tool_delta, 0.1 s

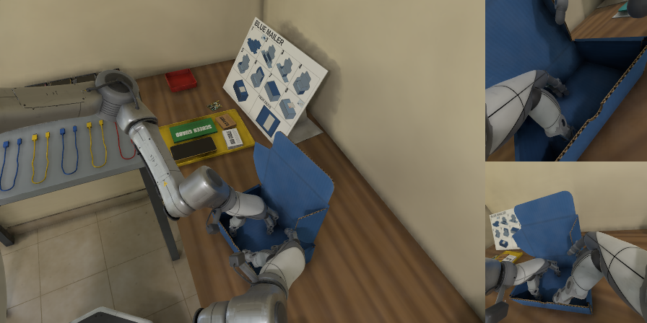R 50 648 354, -32 65 69, 90 -1 43, 62, tips 10 -1 134, 16 107 135, 7 47 81, -11 43 71. L 21 776 458, 1 100 0, -98 1 -21, 80, tips 11 -2 135, 25 -96 137, 7 -101 135, -11 -44 70. Base. Camera 795, 0 74 68, 100 1 0

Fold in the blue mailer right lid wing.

R499490491509484492490t501506500i500492501m500500500r499500501 L499502518499500499523t498514498i500483497m500488500r500500500 B500500500
